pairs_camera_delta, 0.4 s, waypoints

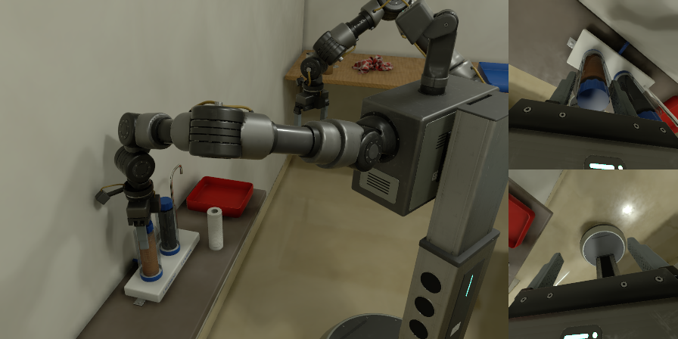R 193 -150 1531, 0 87 49, 79 -30 54, 110. L -271 166 1118, 1 87 49, -7 -49 87, 57. Base. Camera 854, 0 -87 -49

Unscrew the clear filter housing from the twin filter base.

R: position x=+0 y=+1 z=+1 | L: position x=+0 y=+0 z=+0 rotation rx=-0.1 ry=+40.7 rz=+23.5 grip=+11 | base forward=+0 left=+0 turn_left=+0.0
